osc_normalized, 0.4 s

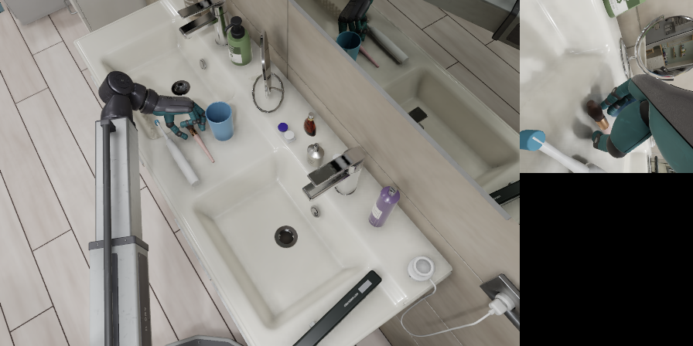R 765 23 16, -37 -35 -86, 59 -80 7, 37, tips 14 22 121, 23 74 123, 6 74 123, -9 32 78, -19 32 70. Camera 166 -280 985, 44 10 -89, 10 -99 -6

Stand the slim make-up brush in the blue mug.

[0.000, -0.001, -0.002, 0.000, 0.000, 0.000, 0.31, 0.000, 0.023, 0.003, 0.000, -0.028, 0.000, 0.000, -0.029, 0.000, 0.000, 0.000, 0.000, 0.000, 0.000, 0.000]
